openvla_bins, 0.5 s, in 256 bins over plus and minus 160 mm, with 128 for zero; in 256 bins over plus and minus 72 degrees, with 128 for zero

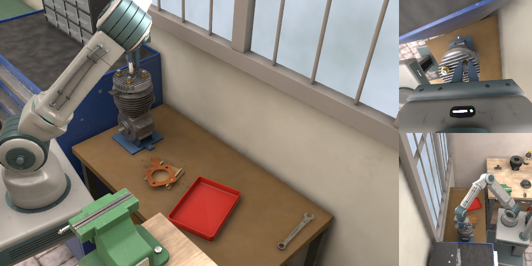R -214 -225 1363, -3 79 62, 87 -28 40, 12. Base. Camera 943, 2 -79 -61

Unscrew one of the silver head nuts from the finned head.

128 128 127 131 46 63 0 128 128 128
